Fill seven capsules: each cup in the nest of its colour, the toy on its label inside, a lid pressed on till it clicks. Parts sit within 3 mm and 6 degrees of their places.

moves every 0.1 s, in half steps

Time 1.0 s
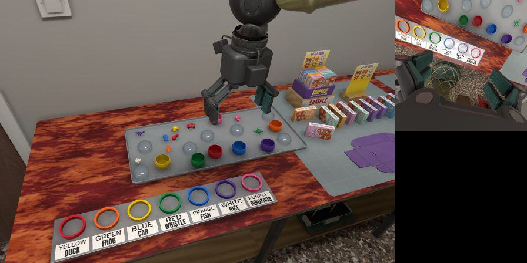C542 R523584362499600500594501534112e629492316

R500500500500500500460
R511512515500500500460
R529530540500500498460
R545546560500500498463
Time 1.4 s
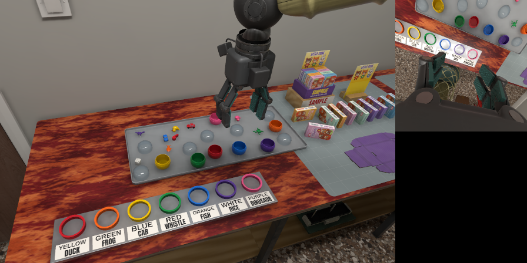C542 R527588367500600500594500534066e630493318

R551554570e527538535
R553558572500500500500
R554558575
R554556575e524540530
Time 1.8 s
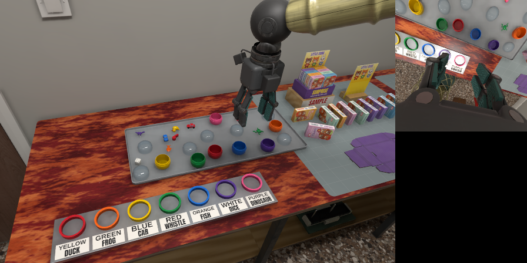C542 R539601384500600500594500534062e636502325

R555556573e525542533
R556558575e521540532
R554558575e518540529
R553558572e516542528
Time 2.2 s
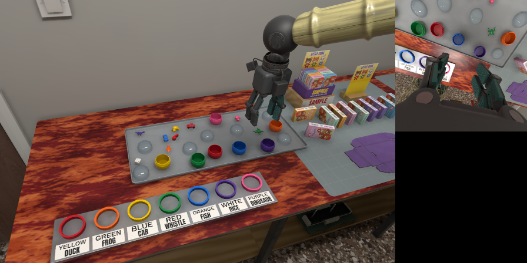C542 R552614400500600499594500534062e641511333

R555556573e516544528
R555558573e511544529
R554558575e509544529
R554556575e507546530
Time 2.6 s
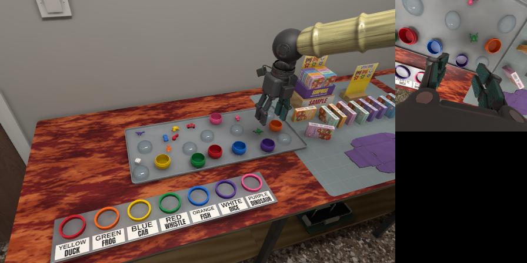C542 R564627416500600499594500534062e644522339

R552556574e505546530
R552558574e503548530
R553556572e501548529
R545548562e500542525
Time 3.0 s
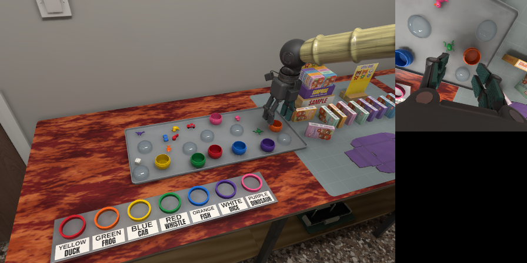C542 R576639432500600499594500534062e645533346

R534534547
R520518527
R506504510
hold
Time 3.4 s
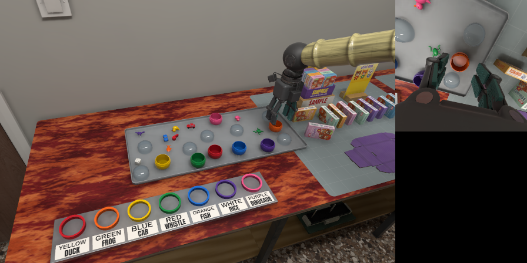C542 R580643437500600500594500534062e645537349

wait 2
R498500500
hold
R496498499
hold
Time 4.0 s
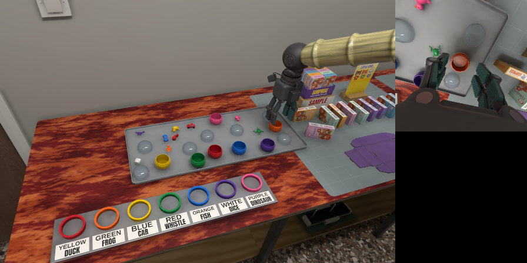C542 R580643437500600500594500534062e644537349

hold
R498504500
R496524499
R494542499
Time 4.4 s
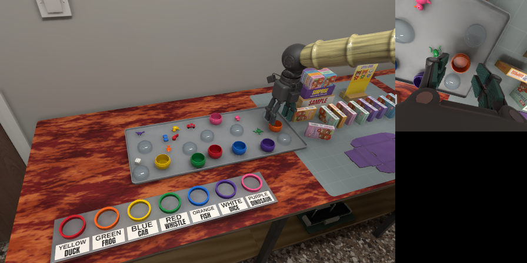C542 R579645437500600500594500534062e644538349

R496540499
R498528500
R499514498500500500500
Re504508501
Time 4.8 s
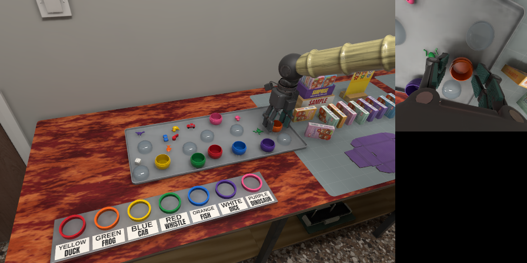C542 R579652437500600500594500534062e642540351

hold
R500498500500500500483
hold
hold
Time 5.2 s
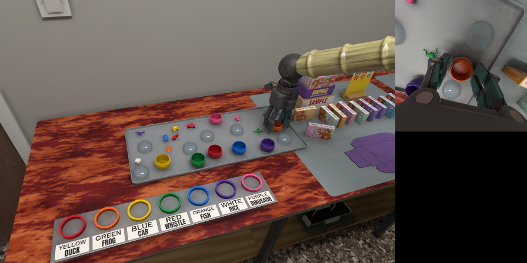C542 R579652437500600500594500534048e643541351

hold
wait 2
R499498498500500500497
R499494498
R491466494
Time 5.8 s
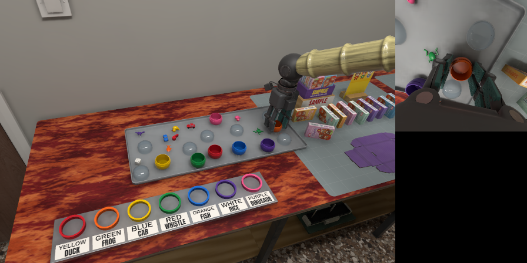C542 R579652437500600500594500534046e643541351

R477440484
R448444461e487462487
R423468443e475466492
R413488436e464470497
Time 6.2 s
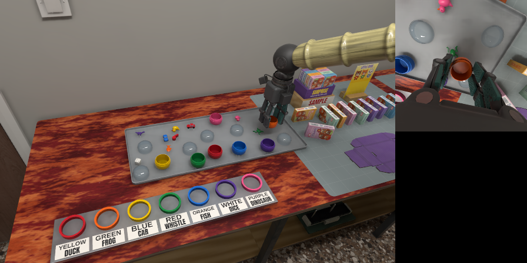C542 R568642430500600500594500534046e640533348

R411496433e457472498
R412498431e453474499
R410500431e448476502
R409500433e446476501
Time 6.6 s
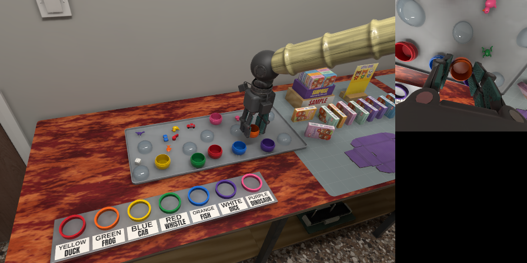C542 R549641415501600500594499534046e629527348

R409500433e444478501
R411498433e443480499
R409498433e437480497
R411498435e435482497
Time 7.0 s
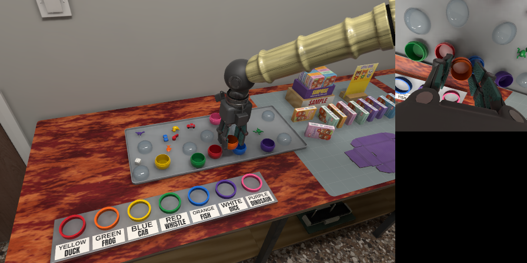C542 R528641401501600500594499534046e616522348

R411500433e433484496
R411500433e431484496
R411500433e430486493
R411498433e428488491
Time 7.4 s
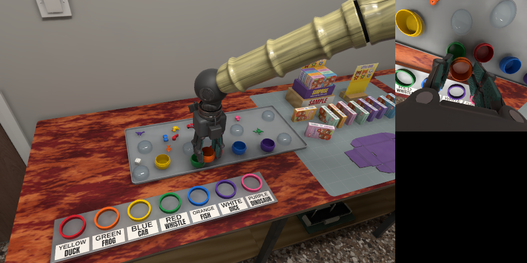C542 R508641386501600500594499534046e600518347

R411500433e426490491
R411500435e425492488
R411500433e425494486
R411500433e426496484
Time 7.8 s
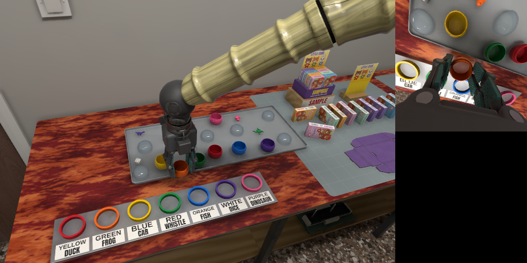C542 R488641372501600500594499534046e582516344

R411498433e424496482
R411500433e423500479
R411500433e423502477
R411500433e424504476
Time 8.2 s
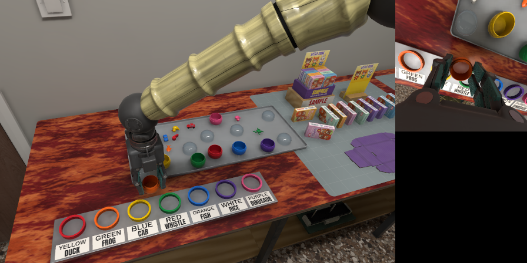C542 R468641358501600500594499534046e565515340

R411500433e424506474
R413502434e424510474
R419504442e430510473
R437508454e445512479
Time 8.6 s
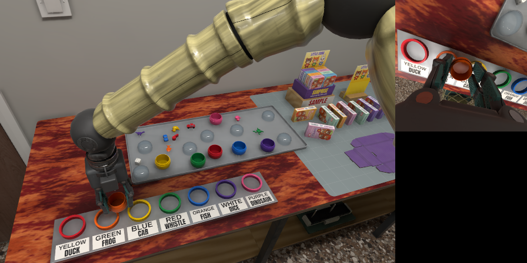C542 R449642344501600500594499534046e547517334

R460510470e464510487
R483506486e482506496
Re498502500
R500500500
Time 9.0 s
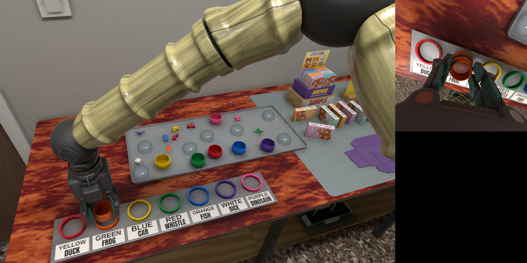C542 R444643340501600500594500534046e542519332

R500500500
hold
hold
R502500500
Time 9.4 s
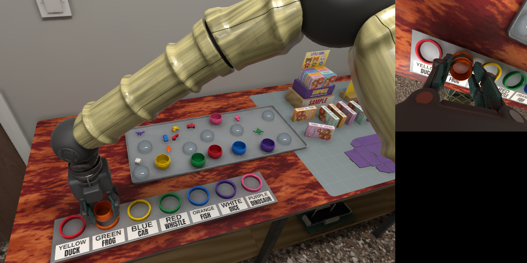C542 R444643340500600500594500534046e542519332

R504500501
hold
hold
hold
R498516500
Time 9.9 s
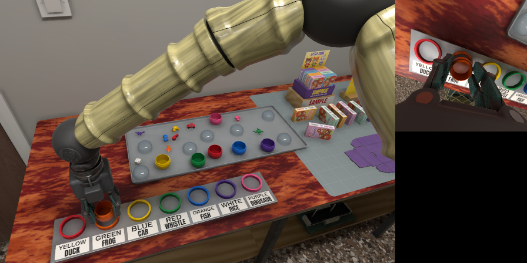C542 R444643340500600500594500534046e543519332

R500532500
R500534500
R500522500502500500514
R500508500
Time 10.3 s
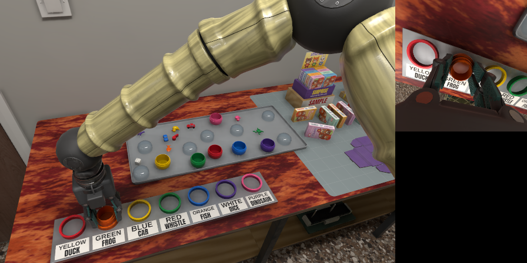C542 R444650340500600500594500534047e540521332

hold
R500500500
hold
hold
hold
